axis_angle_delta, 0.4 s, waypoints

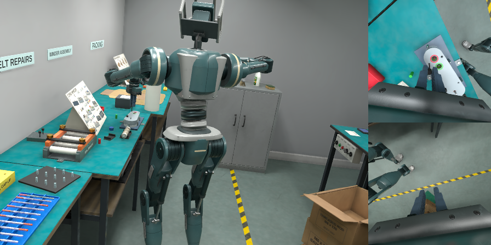R 339 -299 245, 0 0 -100, 87 -50 0, 22. L 554 143 104, 0 0 -100, -95 -31 0, 12. Base. Camera -1367 730 644, 85 -43 -30, -42 -90 12

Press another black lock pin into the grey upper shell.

right position: 0.0 0.0 0.0
left position: 0.0 0.0 -1.0; gripper: 0.2
base: 0.0 0.0 0.0
